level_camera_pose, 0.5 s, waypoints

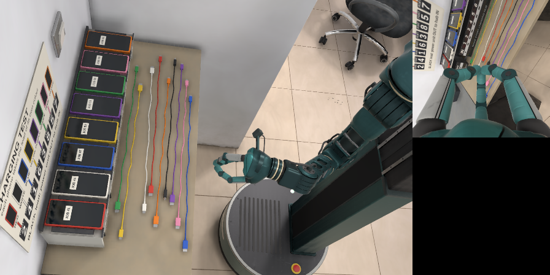R 212 1036 478, -79 57 22, 55 82 -15, 0, tips 0 -9 151, 7 4 151, -7 4 151. Base. Camera 1228, 15 87 47, 99 -17 0
R553759369421557522555582485000t500500500i500500500m500500500 B500500500

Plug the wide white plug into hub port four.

R553759369421557521555582485005t500498502i503502501m497502501 B531499464
